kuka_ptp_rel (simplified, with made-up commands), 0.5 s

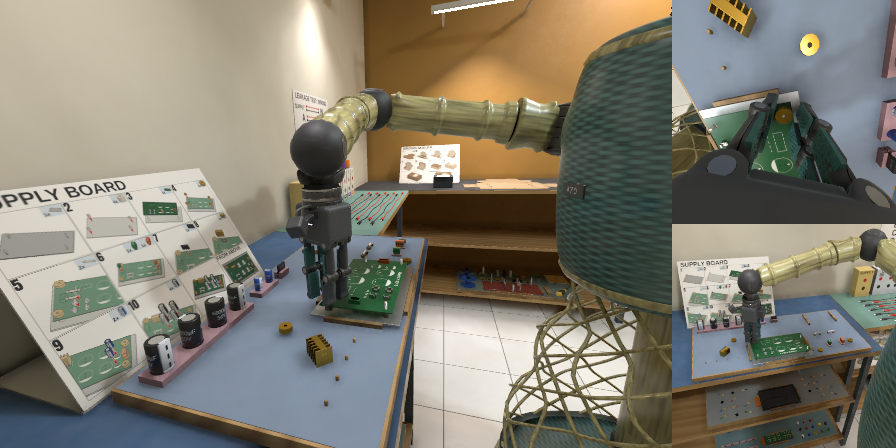R joints 101 13 76 97 -81 -78 35, 684 155 66, 0 0 -100, 73 -69 0, 27. Torso joints 559. Base. Camera 627 648 300, 7 -97 -24, -100 -6 -5

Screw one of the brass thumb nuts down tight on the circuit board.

PTP_REL {A1 -2.03, A2 0.49, A3 2.40, A4 0.02, A5 -2.04, A6 -2.18, A7 -54.86}
